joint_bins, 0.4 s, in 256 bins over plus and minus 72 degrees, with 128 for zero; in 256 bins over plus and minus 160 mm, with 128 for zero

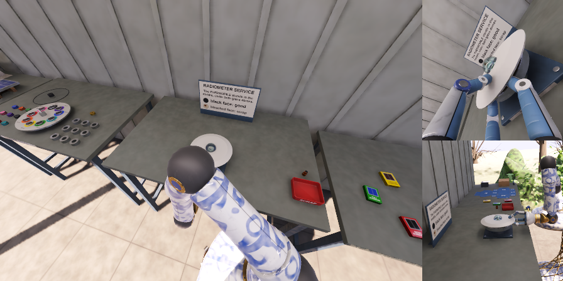R joints -68 48 9 131 -106 96 -4, 387 309 88, 100 -1 1, 1 -2 -100, 7, tips 0 -10 147, 10 7 147, -10 6 147. Torso joints 500. Base. Head 17 48. Camera 15 174 673, 64 19 -74, 29 -96 0

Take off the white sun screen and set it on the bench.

128 127 128 128 128 128 128 0 128 132 125 121 124 123 133 125 123 128 128 128 128 128 128
